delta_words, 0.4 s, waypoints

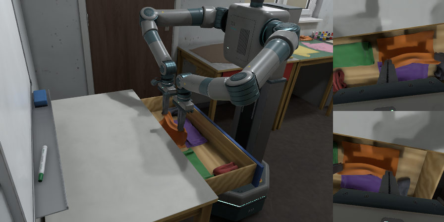R 28 720 1262, -1 100 0, -44 0 90, 2. L 107 720 1102, -1 100 0, -44 0 90, 2. Base. Camera 1469, 2 49 87, 100 -5 0

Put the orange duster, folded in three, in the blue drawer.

R left 29 down 38 near 14 tipnear 3 tipleft 5 close 1 L left 30 down 38 near 14 tipnear 3 tipleft 6 close 1 B500500500
